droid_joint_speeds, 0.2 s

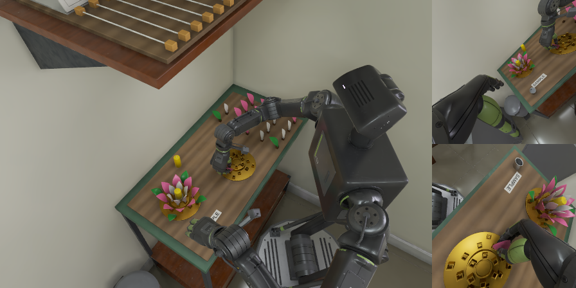R joints 34 41 -42 107 55 -94 -11, 401 -219 70, -27 -37 -89, 52 72 -46, 3, tips 15 37 125, 23 56 126, 6 55 126, -10 42 56, -22 42 51. L joints 67 57 -46 113 84 -80 5, 461 202 310, 0 0 -100, -70 72 0, 96, tips 15 12 123, 21 -106 124, 4 -106 125, -13 -107 122, -28 -104 102. Torso joints 477. Base. Camera 409 547 1192, 3 -63 -78, -100 0 -4

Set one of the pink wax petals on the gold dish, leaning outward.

[0.02, -0.01, 0.00, -0.01, 0.01, -0.01, 0.00, 1.00, -0.004, -0.050, 0.020, 0.007, 0.024, 0.010, 0.001, 0.024, 0.014, 0.000, 0.000, 0.000, 0.000, 0.000, 0.000, 0.00, 0.00, 0.00, 0.00, 0.00, 0.00, 0.00, 0.00, 0.000, 0.000, 0.000, 0.000, 0.000, 0.000, 0.000, 0.000, 0.000, 0.000, 0.000, 0.000, 0.000, 0.000, 0.000, 0.000, 0.000, 0.000, 0.00]
